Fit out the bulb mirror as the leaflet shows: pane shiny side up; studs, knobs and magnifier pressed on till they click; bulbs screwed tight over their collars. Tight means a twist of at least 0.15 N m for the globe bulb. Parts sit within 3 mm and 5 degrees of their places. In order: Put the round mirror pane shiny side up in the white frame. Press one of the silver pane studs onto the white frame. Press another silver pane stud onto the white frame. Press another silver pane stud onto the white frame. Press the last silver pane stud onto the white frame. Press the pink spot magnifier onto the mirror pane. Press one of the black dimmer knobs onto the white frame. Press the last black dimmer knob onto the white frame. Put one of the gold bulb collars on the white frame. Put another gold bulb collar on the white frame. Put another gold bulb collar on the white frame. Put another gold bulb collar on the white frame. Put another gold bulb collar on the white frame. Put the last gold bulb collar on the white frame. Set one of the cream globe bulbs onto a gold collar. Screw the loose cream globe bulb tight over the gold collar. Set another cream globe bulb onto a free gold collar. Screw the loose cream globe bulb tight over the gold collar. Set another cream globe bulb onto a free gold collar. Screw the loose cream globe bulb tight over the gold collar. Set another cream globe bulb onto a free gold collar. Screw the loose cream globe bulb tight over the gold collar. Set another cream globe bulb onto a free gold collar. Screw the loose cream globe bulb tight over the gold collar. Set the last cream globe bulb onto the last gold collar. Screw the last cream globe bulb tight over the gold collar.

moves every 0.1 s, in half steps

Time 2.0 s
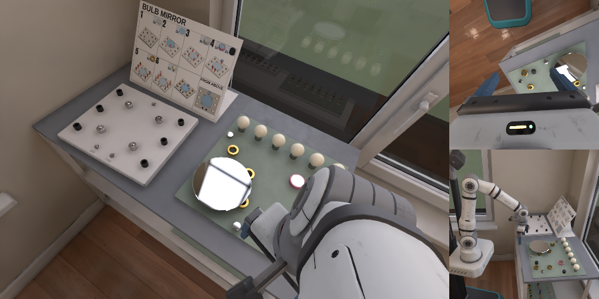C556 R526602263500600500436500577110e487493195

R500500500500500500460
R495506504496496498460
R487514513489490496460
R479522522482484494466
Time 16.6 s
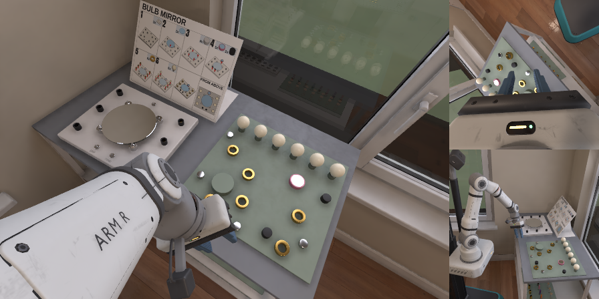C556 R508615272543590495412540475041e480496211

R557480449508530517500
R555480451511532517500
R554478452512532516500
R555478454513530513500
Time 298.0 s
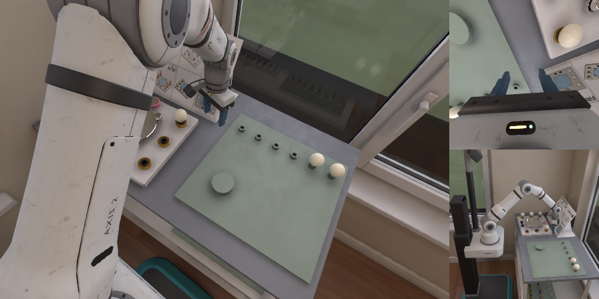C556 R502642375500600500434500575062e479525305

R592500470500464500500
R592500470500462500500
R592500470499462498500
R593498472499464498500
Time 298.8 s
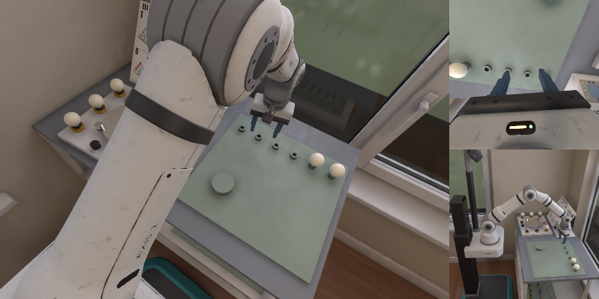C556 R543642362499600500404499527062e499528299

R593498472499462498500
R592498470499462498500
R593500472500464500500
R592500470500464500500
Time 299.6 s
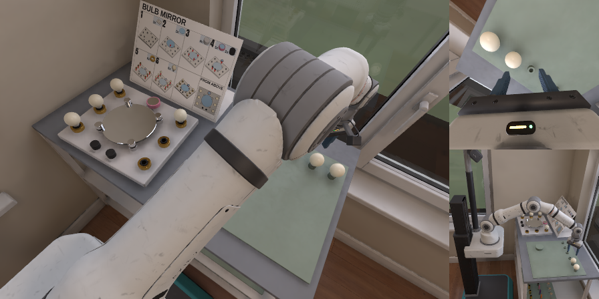C556 R582643350499600500404499473062e519541294

R557540482499470498500
R529544492499478498500
R509534498502486499500
R500518500
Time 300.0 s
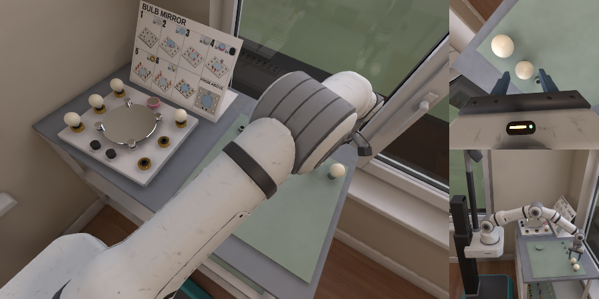C556 R588651349500600500409500459062e525550294

hold
R498500501
hold
hold
R500500500
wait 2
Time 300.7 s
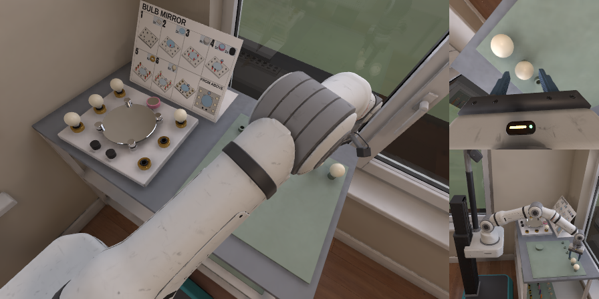C556 R588652349500600500409500459062e525550294

R499514498
R499528498
R500532500
R500526500
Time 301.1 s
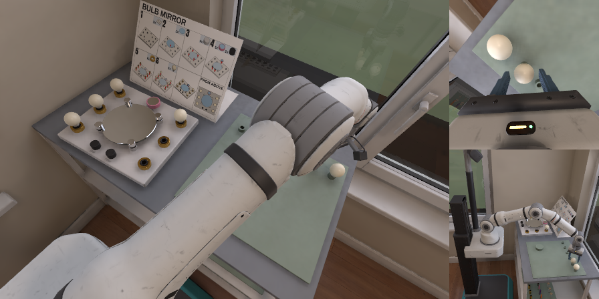C556 R588656349500600500409500459062e525552295

R500514500
hold
hold
R500498500500500500460
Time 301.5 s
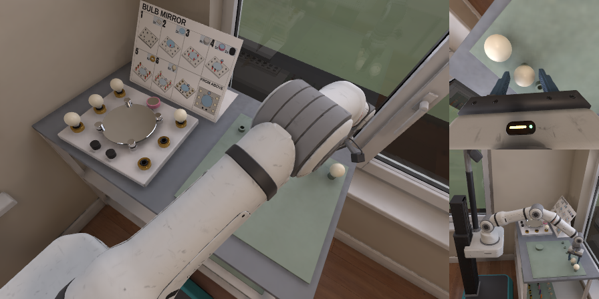C556 R588658349500600500409500459062e526553295

R500498500500500500460
R500500500500500500460
R499500498500500500460
R499500498500500500460
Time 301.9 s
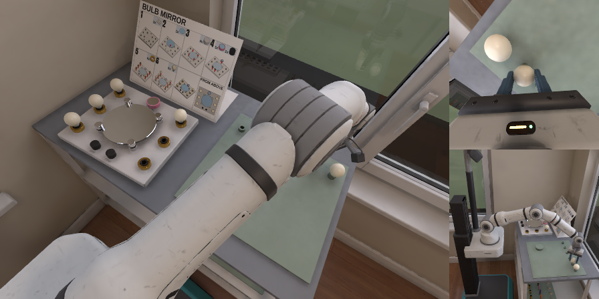C556 R588658349500600500409500459044e526553295

R500500500500500500490
R500494500500498500490
R498468501500488500490
R493438501499476498500
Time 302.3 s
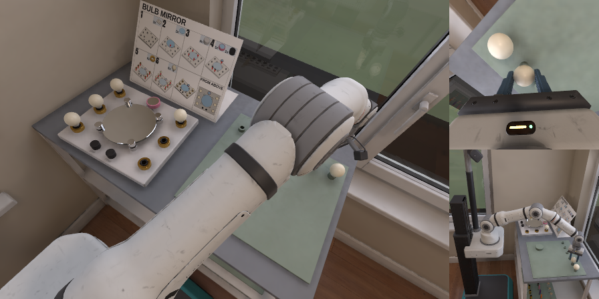C556 R587654349500600500411500454043e525552295

R476418502499468498500
R451420503498464501500
R428440506498462501500
R409464508500462500500
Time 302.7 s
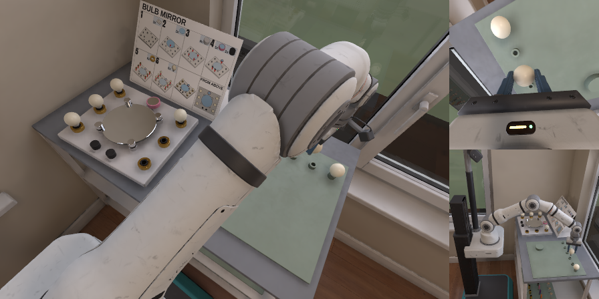C556 R576640350500600500427500432043e517538293

R399484511500462500500
R396494511498462501500
R396500511498462501500
R398500510501462502500
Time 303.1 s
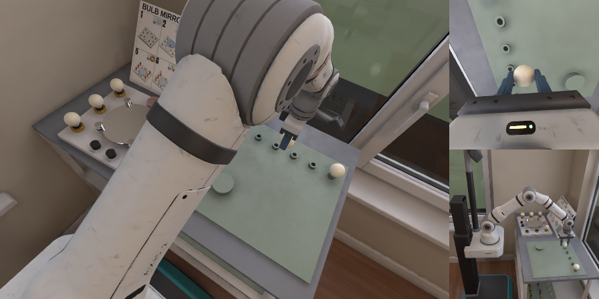C556 R554638352501600500449500414043e506527293

R398500510501462502500
R396500511498462501500
R396500511498462501500
R396500511500462500500
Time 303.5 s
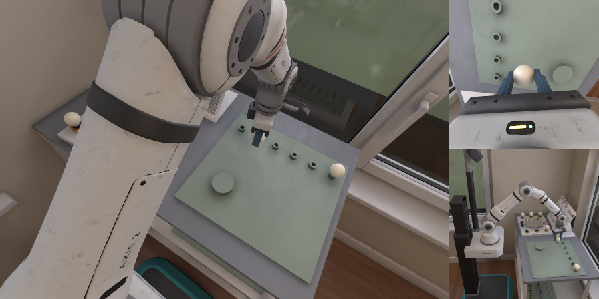C556 R532638355500600500475500403043e494521293

R398498510500462500500
R396500511500462500500
R396500511501462502500
R396500511500462503500
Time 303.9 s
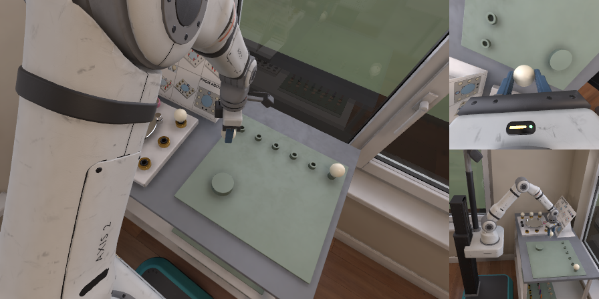C556 R510638357501600500503500400043e483516294

R396498511498462501500
R396500511500462500500
R398500510501462502500
R398498510501462502500
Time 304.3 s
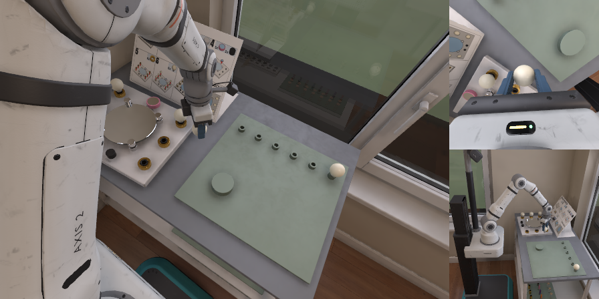C556 R488638359500600500531500405043e472513295

R396500511498462501500
R396502511498462501500
R403510510500464500500
R415522509501466502500
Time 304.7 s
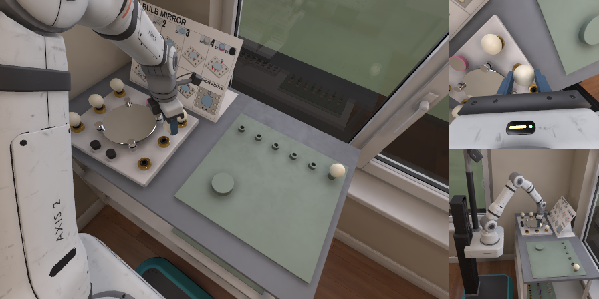C556 R467640361501600500556499417043e462513296

R441532506501472502500
R470538504500480500500
R490526500500490500500
R497512500
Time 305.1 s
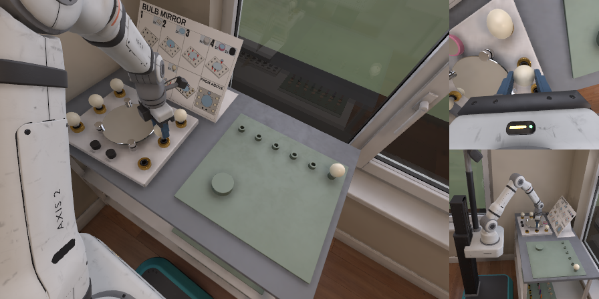C556 R461646362500600500566500425043e458516300

hold
R500500500
hold
R500500500
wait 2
R500508500
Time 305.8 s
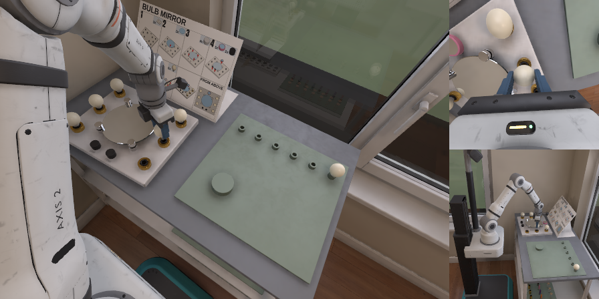C556 R461647362500600500565500424043e458517301

R500516500
R500518500
R500516500
R500514497
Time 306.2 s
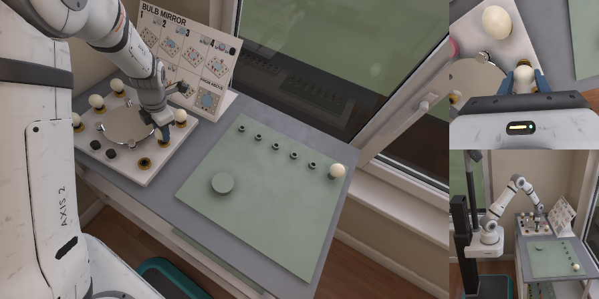C556 R461650362500600500565500424043e458518303

R500514500500508500500
R500510500498544501500
R500510500498584501500
R500510500500606500500
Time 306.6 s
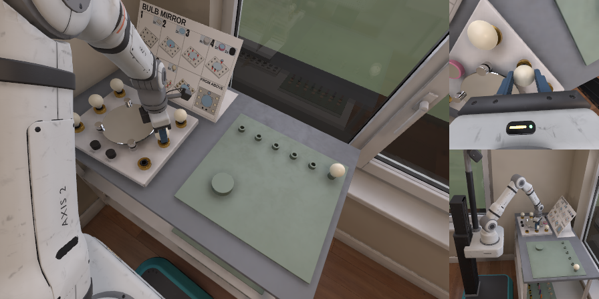C556 R461651362500600500530500405043e458519303

R500510500500610500500
R500510500501610502500
R500510500501612502500
R500510500500612500500
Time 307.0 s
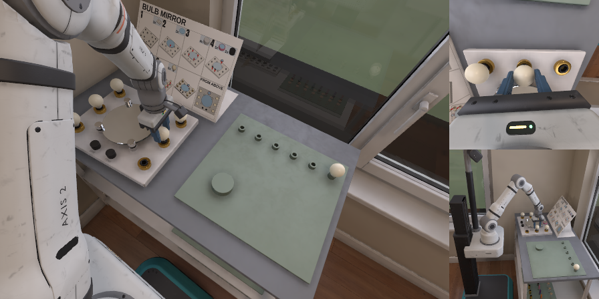C556 R461651362500600500452500412043e458519303

R500510500500610500500
R500510500500610500500
R500510500501610502500
R500510500501610502500
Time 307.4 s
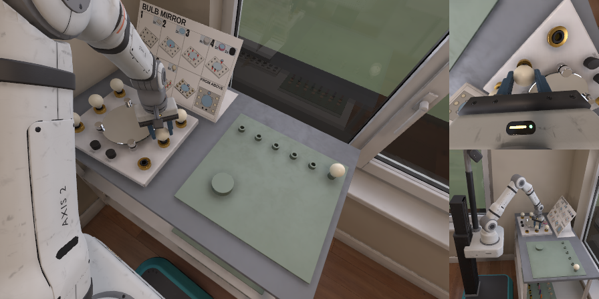C556 R461651362500600500404500473043e458519303

R500510500500612503500
R500510500498612501500
R500510500498610501500
R500510500501610502500
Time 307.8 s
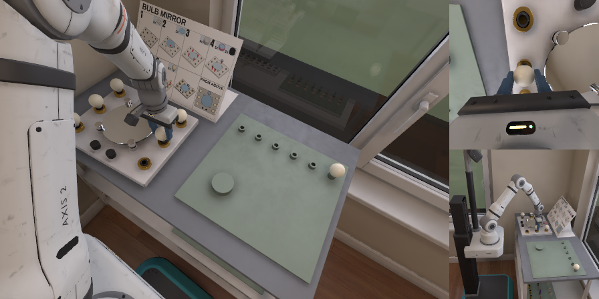C556 R461651362500600500414501551043e458519304

R500510500501612502500
R500510500501612502500
R500510500500610503500
R500510500501610502500
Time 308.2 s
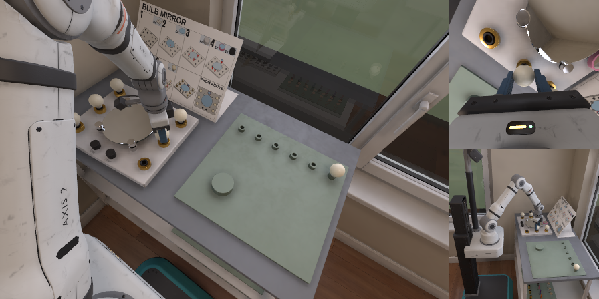C556 R461651362500600500477500597043e458519304

R499510498501610502500
R499510498501610502500
R499508498500612500500
R499508498500612500500
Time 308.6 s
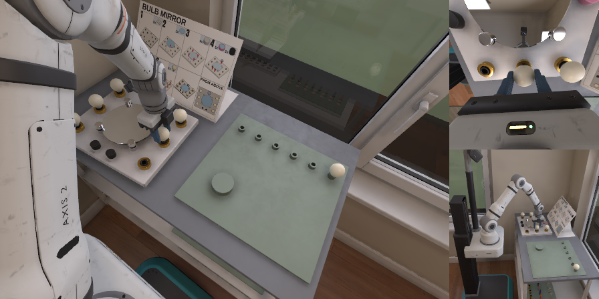C556 R461651362500600500554500584043e458519304

R499508498500610500500
R499508498501610502500
R499508498501604502514
R499508498500568500500
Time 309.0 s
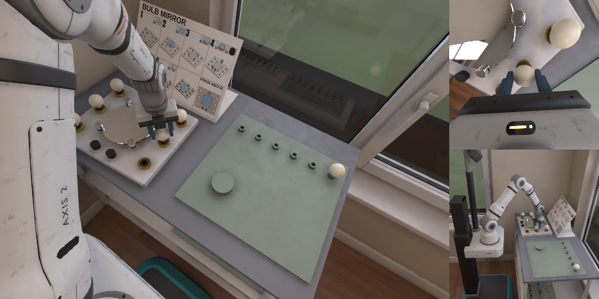C556 R461651362500600500595500531045e458519303

hold
R500498500500504500500
R500498500500492500500
R501498502500454500500
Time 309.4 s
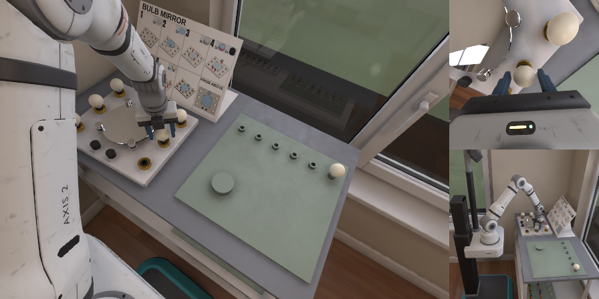C556 R461652362500600500597500525057e458520304

R500500500500412500500
R500500500500392500500
R500500500500388500500
R500500500500388500500
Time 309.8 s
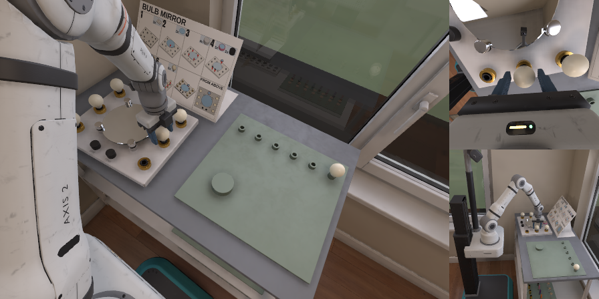C556 R461652362500600500551500586057e458520304

R500500500500388500500
R500500500500388500500
R500500500499386498500
R500500500499386498500
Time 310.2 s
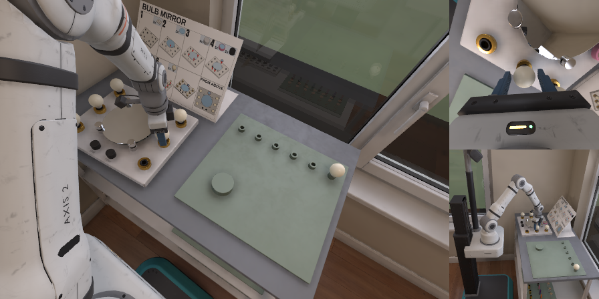C556 R461652362500600500470500595057e458520304

R500500500500388500500
R500500500500388500500
R500498500500388500500
R499498498500388500500
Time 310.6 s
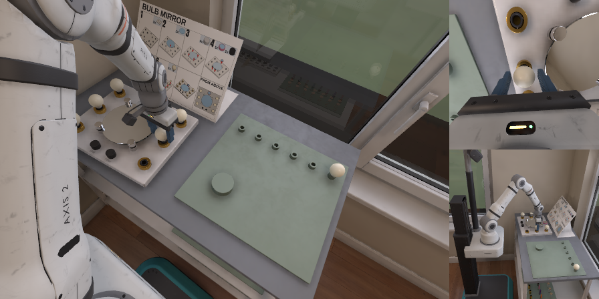C556 R461652362500600500410500543057e458520304

R500500500500388500500
R500500500500388500500
R500500500499388498500
R500500500500386497500
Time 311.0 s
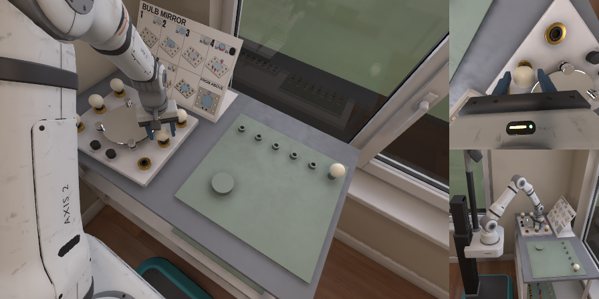C556 R461652362500600500407500463057e458520304

R500500500500386500500
R500500500500388500500
R500500500500388500500
R499500498500388500500
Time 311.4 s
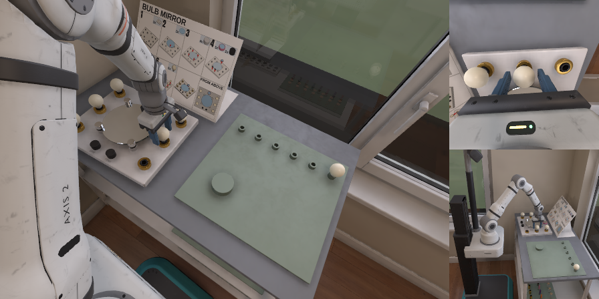C556 R461652362500600500465500406057e458520304

R500500500500388500500
R502500499500388500500
R500500500502388499500
R500498500502388499500
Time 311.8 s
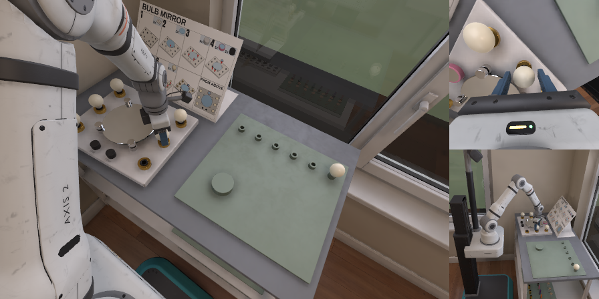C556 R461652362500600500545500411057e459520304

R500498500500388500500
R500500500499388498500
R500500500500394500460
R500500500500430500460
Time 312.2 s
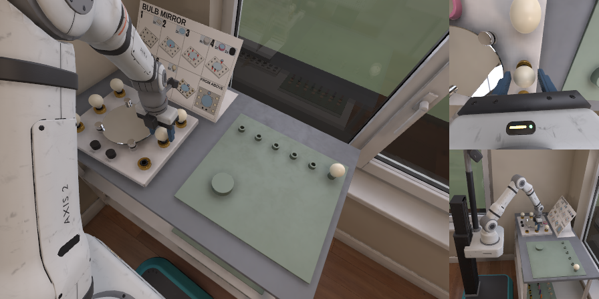C556 R461652362500600500595500468057e458520304

R500500500500468500460
R500500500500490500460
R500500500500498500460
R500500500500502500490
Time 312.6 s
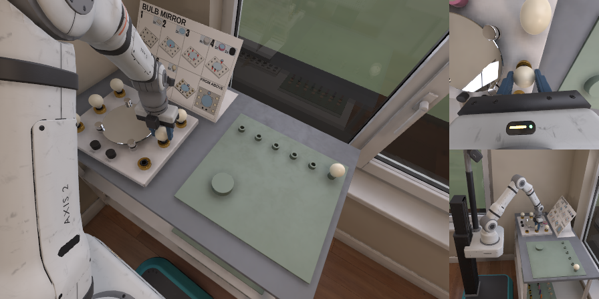C556 R461652362500600500597500475044e458520304

R500500500500502500490
R500500500500500500490
hold
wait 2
R500500500500544500500
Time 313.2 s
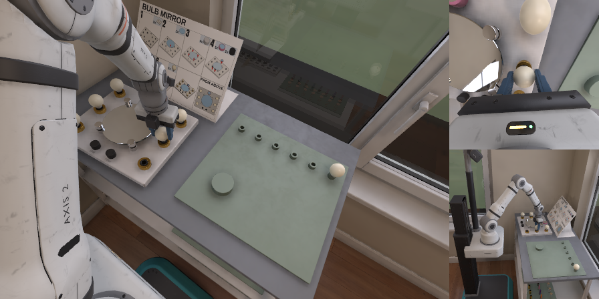C556 R461652362500600500596500472044e458520304

R500500500500588500500
R500500500500604500500
R500500500500604500500
R500500500500606500500
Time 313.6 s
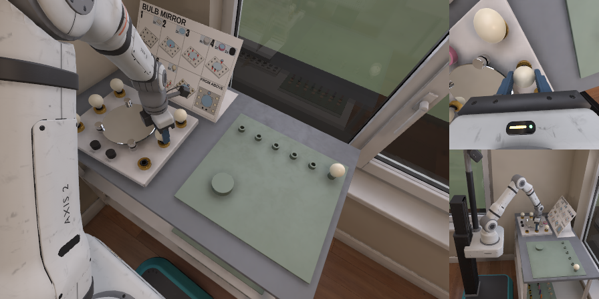C556 R461652362500600499550499414044e458520304

R500500500500606500500
R500500500500606500500
R500500500500606500500
R500500500500606500500
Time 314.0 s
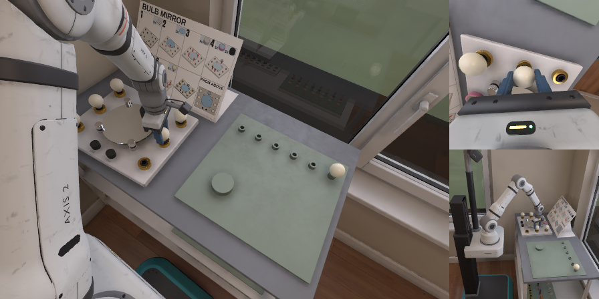C556 R461652362500600499475499403044e458520304

R500500500501606502500
R500500500501606502500
R500500500500606500500
R500500500500606500500
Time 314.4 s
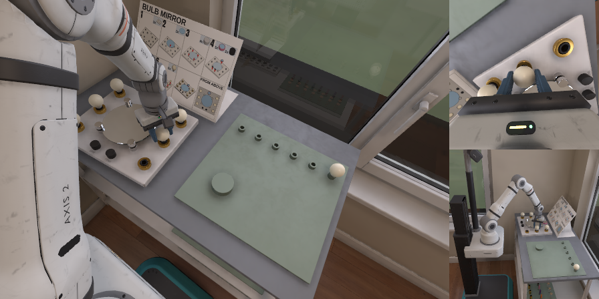C556 R461652362500600500414500449044e459520304

R500500500500606500500
R500500500500606500500
R500500500500606500500
R500500500500606500500
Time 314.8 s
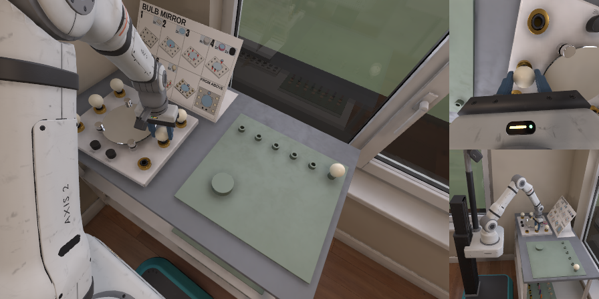C556 R461652362500600500403500524044e458520304

R500500500500606500500
R500500500500606500500
R500500500500606500500
R500500500500604500500
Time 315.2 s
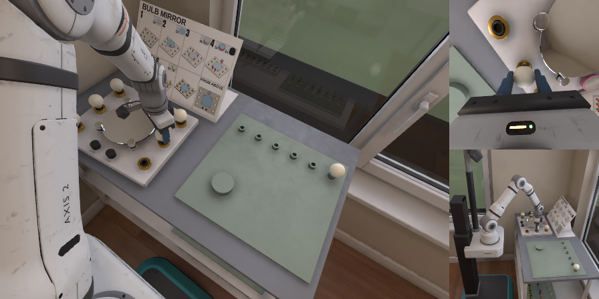C556 R461653362500600500448500585044e458520304

R500500500500604500500
R500502500500606500500
R500502500501606502500
R500502500501606502500
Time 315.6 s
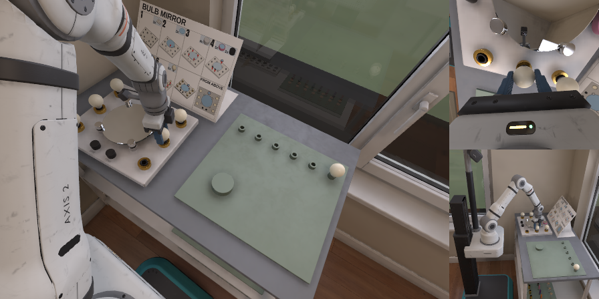C556 R461653362500600500522500597044e458520304

R500502500500606500500
R500502500500606500500
R500502500500606500500
R500502500500606500500
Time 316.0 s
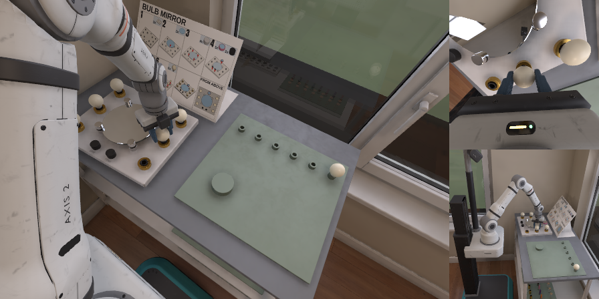C556 R461653362500600499584500554044e458520304

R500502500500598500514
R500500500500564500513
hold
hold
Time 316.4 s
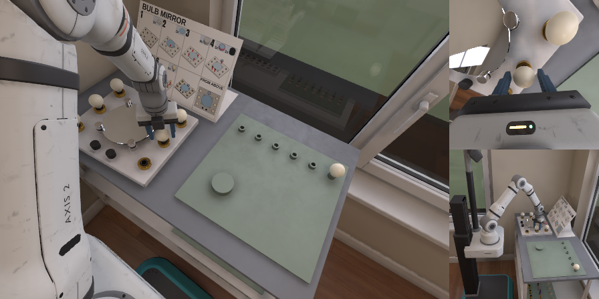C556 R461653362500600499598500518057e458520304

R500498500500492500500
R500498500500454500500
R500498500500412500500
R499500498500392500500
